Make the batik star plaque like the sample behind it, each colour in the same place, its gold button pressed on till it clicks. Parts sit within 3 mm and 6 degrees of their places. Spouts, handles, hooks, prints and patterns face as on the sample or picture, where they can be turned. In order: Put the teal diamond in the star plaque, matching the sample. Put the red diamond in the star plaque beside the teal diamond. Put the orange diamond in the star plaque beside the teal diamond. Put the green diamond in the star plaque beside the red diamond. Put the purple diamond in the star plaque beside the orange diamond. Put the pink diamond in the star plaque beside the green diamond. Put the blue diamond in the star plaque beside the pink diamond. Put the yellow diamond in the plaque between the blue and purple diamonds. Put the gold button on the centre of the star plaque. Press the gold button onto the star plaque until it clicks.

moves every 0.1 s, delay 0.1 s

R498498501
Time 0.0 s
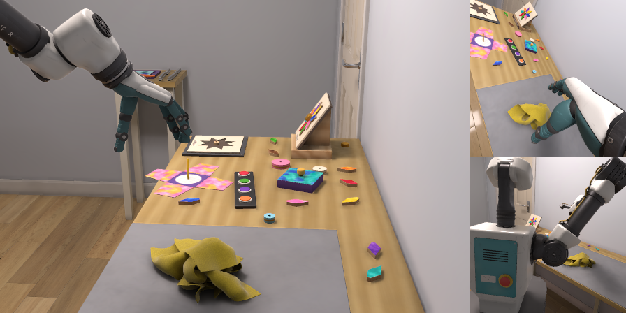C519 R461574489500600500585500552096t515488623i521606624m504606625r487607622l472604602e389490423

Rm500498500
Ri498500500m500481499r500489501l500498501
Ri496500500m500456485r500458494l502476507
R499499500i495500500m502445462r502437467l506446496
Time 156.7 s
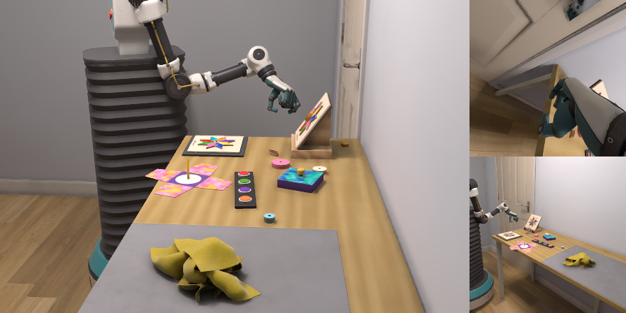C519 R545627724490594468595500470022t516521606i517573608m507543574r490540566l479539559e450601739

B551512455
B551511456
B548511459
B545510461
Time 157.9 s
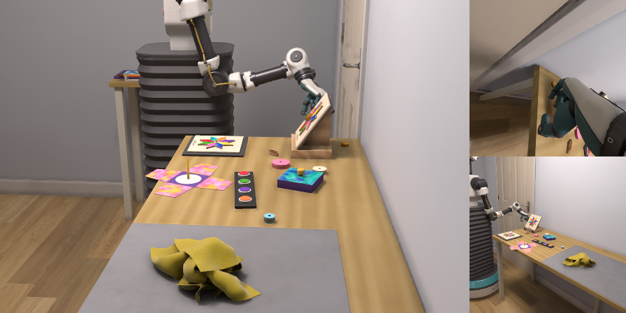C519 R570627706480594472582500443022t516521606i517573608m507543574r490540566l479539559e483601748

hold
R506500493499502500500 B500500500
R514503485498505501500
R520504478498507502500
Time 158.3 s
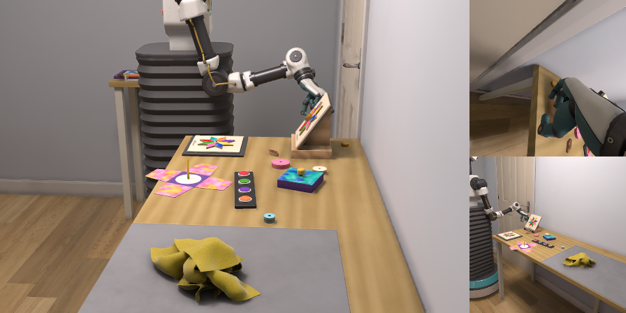C519 R570627705480594472582500443022t516521606i517573608m507543574r490540566l479539559e484601748

R521505475498507502500
R520504474498507501500
R518505476498506501500
R517505477499505500500
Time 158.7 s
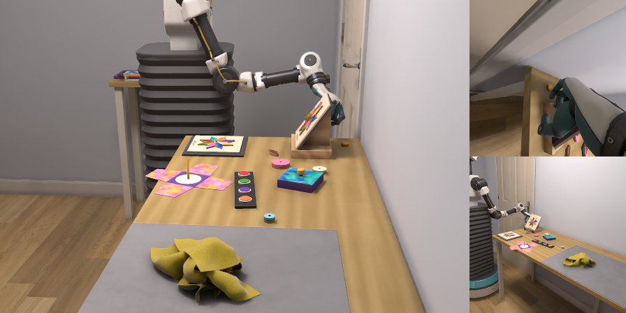C519 R578630695475593472576501435022t516521606i517573608m507543574r490540566l479539559e494597742

R516505477499504500500
R513504479
R511503482499502500500
R507503486
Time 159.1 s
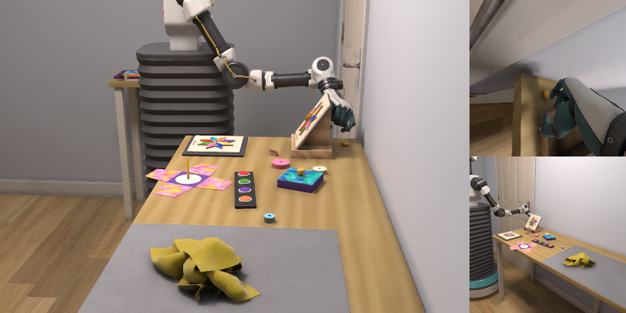C519 R585632686473592472572500431022t516521606i517573608m507543574r490540566l479539559e503592736

R505502490
R502501494
R502499497
hold
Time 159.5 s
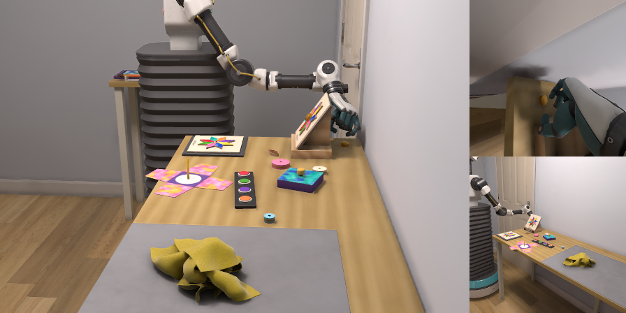C519 R587634681472592472571500430022t516521606i517573608m507543574r490540566l479539559e506590734

hold
R499498501
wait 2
R500499496
R501500490
R502502488
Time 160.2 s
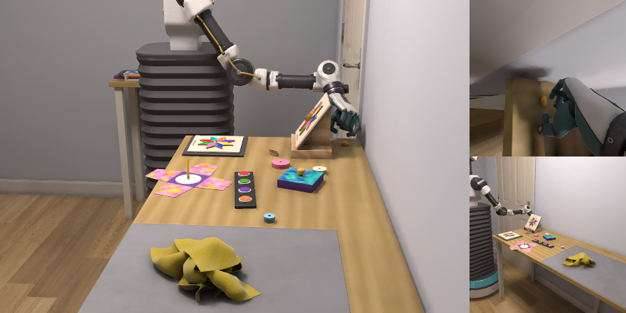C519 R587634680472592472571500430022t516521606i517573608m507543574r490540566l479539559e506589734

R502503490
R502503492
R502503494500500499500
R500506497
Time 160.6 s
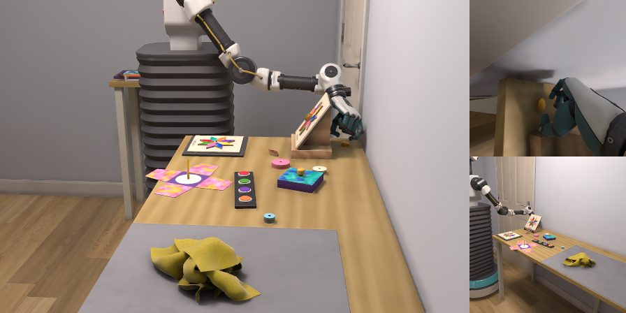C519 R589636676472592472571500430022t516521606i517573608m507543574r490540566l479539559e508587731

R499508500
R499509501
R499509502
R500506501
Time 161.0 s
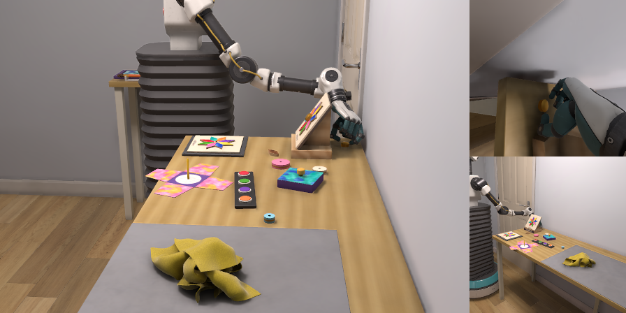C519 R589640675473592472571500430022t516521606i517573608m507543574r490540566l479539559e509587731

R499503501
hold
hold
R499500501
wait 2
Rt501504500i501496500
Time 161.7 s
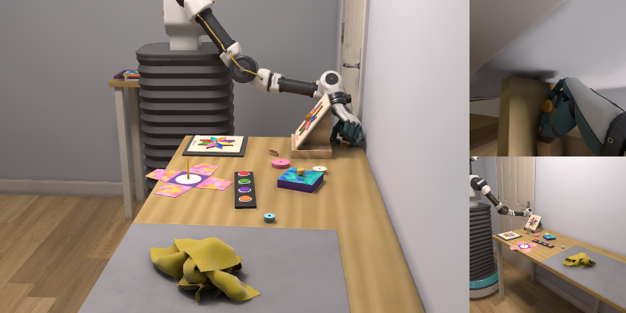C519 R589642675473592472571499430021t516521606i517572607m507543574r490540566l479539559e509587731

hold
Ri501495500
Rt500502500i500496501
Rt500502500i500496501
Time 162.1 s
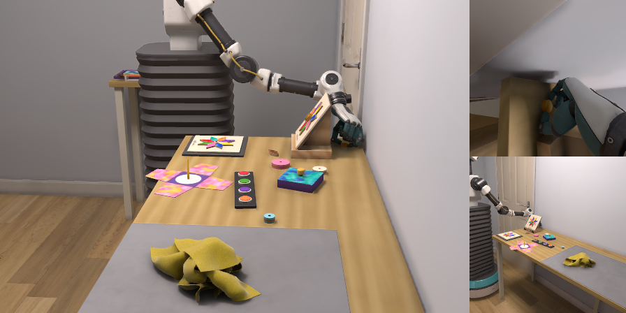C519 R589642674473592472571499430016t517525606i517568607m507543574r490540566l479539559e509587731

Rt500502500i500496501
Rt500503500i500495500
Rt500499500i500499500
Rt500502499i500498499m500500499r500500499l500500499
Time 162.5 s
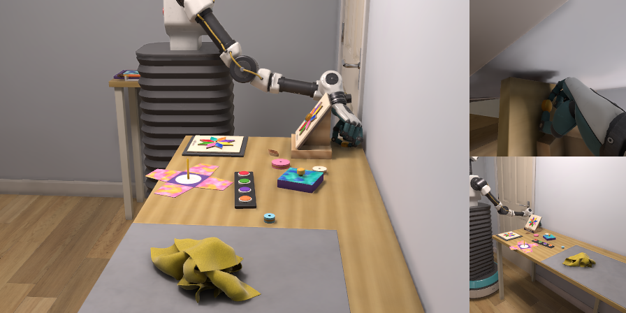C519 R589641675473592472571499430012t517527607i517565608m507543574r490540566l479539559e509587731

Rt501504498i501496498m500500497r500500497l500500497
Rt501506498i501495498l501500497
R498495502t501506498i501494498m500500497r500500497
R498491502m500500497r500500497l501501498
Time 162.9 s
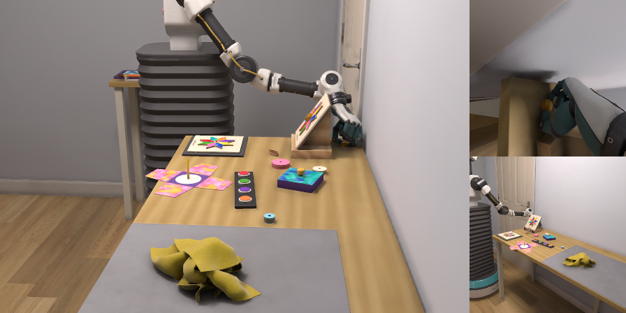C519 R589642675473592472571499430011t517528606i518565607m507543571r490540563l479539557e509587731

R498488503t500504499i501495499m500500497l501500498
R498489505500500501500t500502499i501497499m500500497r500500497l500500498
R497488510t499501499i500497499m500500497l500500498
R496486515m500501498r500501498
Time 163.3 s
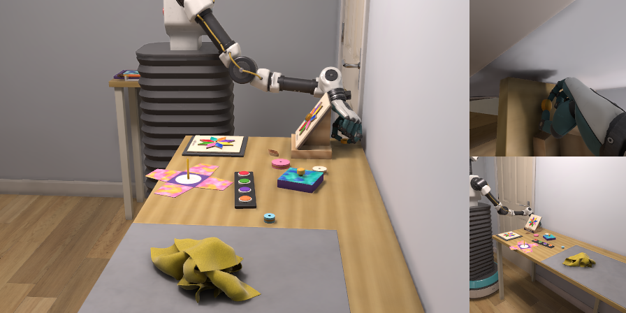C519 R589638676472592472571500430011t518528606i518565608m507543567r490540560l479540554e508588732

R493485520500499500500l500501499
R490485525500498500500r500502500l500501500
R488487530500497500500
R486488532500497500500
